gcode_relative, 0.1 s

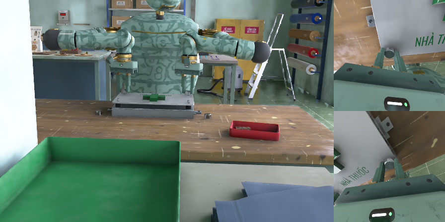R 351 -135 78, 0 0 -100, -34 -94 0, 26. L 350 141 78, 0 0 -100, -34 -94 0, 26. Base. Camera 1954 113 377, -97 -4 -24, -4 100 2

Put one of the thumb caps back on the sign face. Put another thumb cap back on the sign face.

T1 G91 G1 X0.0 Y0.0 Z0.0 A-0.1 B-0.1 C-12.6 S0.3
T2 G91 G1 X0.0 Y0.0 Z0.0 A0.1 B-0.1 C-12.6 S0.1
